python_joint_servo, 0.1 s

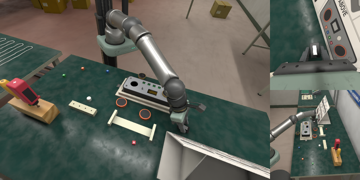R joints 12 71 16 38 4 46 -39, 857 -35 16, 44 23 -87, 46 -89 0, 38. Torso joints 440. Base. Camera 933 -393 550, -53 38 -76, 52 85 6
arm.servo_j([0.206, 1.245, 0.271, 0.671, 0.072, 0.811, -0.685])
arm.gripper.move(0.038)
torso.move(0.440)
base.move(0.000, 0.000, 0.000)

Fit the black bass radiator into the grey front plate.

arm.servo_j([0.206, 1.245, 0.270, 0.672, 0.072, 0.811, -0.685])
